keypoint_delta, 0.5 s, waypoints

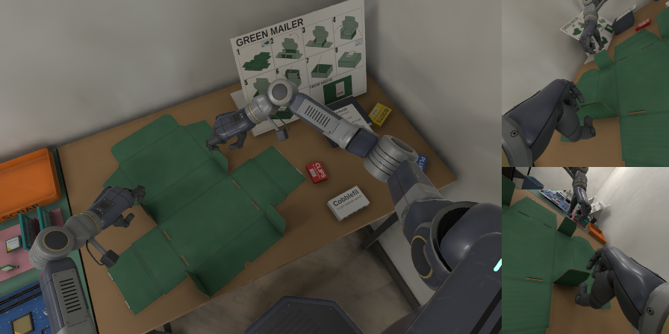R -83 807 490, -31 95 -10, -90 -32 -29, 18, tips 17 24 106, 17 70 108, 6 44 75, -10 40 66, -21 39 60. L -298 807 314, 15 95 28, -46 32 -83, 18, tips 17 -24 106, 17 -70 108, 6 -43 75, -10 -40 66, -22 -40 59. Base. Camera 883, -1 88 47, 100 1 0

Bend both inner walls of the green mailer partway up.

R584518511544504514533515508t500500500i500500499m500501500r499500500l500500500 L473518420479505458487516468t500500500i500500500m500500500r500500500l500500500 B500500500
